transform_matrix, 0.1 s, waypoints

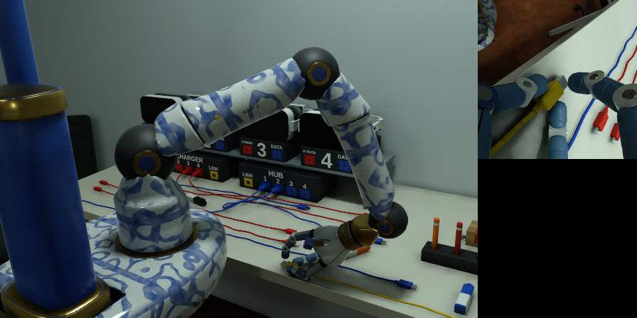R 321 -146 20, -11 81 -57, 81 40 42, 22, tips 0 -18 146, 17 10 147, -16 10 147. Base. Camera -518 -651 612, 75 57 -33, 59 -81 -6
matrix: -0.572 0.812 -0.111 0.321 0.416 0.404 0.815 -0.146 0.706 0.420 -0.569 0.020; gripper: 0.022; thumb: 0.000 -0.018 0.146; index: 0.017 0.010 0.147; middle: -0.016 0.010 0.147
base: 0.000 0.000 0.000

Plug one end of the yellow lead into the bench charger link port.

matrix: -0.574 0.812 -0.109 0.321 0.417 0.404 0.814 -0.146 0.705 0.421 -0.570 0.016; gripper: 0.018; thumb: 0.000 -0.015 0.145; index: 0.013 0.007 0.145; middle: -0.013 0.007 0.145
